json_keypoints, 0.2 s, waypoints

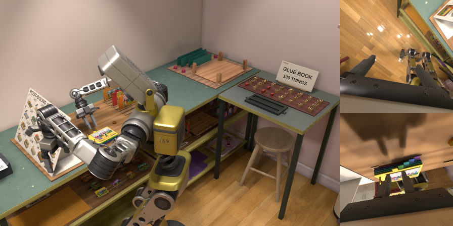R 446 -194 73, -55 33 -76, -52 -85 1, 29. L 271 379 329, 0 0 -100, 0 -100 0, 110. Base. Camera -422 1243 1185, 23 -81 -54, -96 -27 -1
{"right": {"points": [512.9, -234.4, 164.0, 459.3, -173.2, 72.4, 433.4, -215.3, 72.9]}, "left": {"points": [271.1, 378.7, 449.0, 271.3, 313.7, 329.0, 271.1, 443.7, 329.0]}, "base": [0.0, 0.0, 0.000]}

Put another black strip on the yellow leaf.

{"right": {"points": [519.4, -257.7, 173.9, 473.4, -192.2, 81.1, 442.6, -230.8, 82.3]}, "left": {"points": [271.0, 378.5, 449.1, 271.2, 313.5, 329.2, 271.1, 443.5, 329.1]}}
